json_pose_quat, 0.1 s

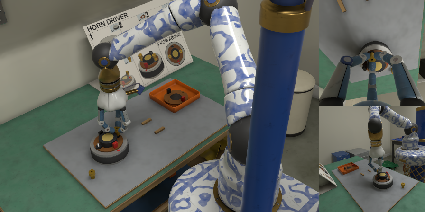R 516 55 88, 0 0 -100, -65 76 0, 13, tips 0 -14 147, 13 6 146, -12 8 147. Base. Camera -289 537 834, 63 -51 -59, -66 -75 -5
{"arm": {"position": [0.516, 0.055, 0.088], "rotation": [0.002, 0.349, -0.937, 0.000], "gripper": 0.013, "thumb": [0.000, -0.014, 0.147], "index": [0.013, 0.006, 0.146], "middle": [-0.012, 0.008, 0.147]}, "base": [0.000, 0.000, 0.000]}

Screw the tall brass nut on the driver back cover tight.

{"arm": {"position": [0.517, 0.056, 0.089], "rotation": [0.003, 0.097, -0.995, -0.001], "gripper": 0.000, "thumb": [0.000, -0.002, 0.142], "index": [-0.001, 0.000, 0.139], "middle": [0.001, -0.002, 0.139]}}
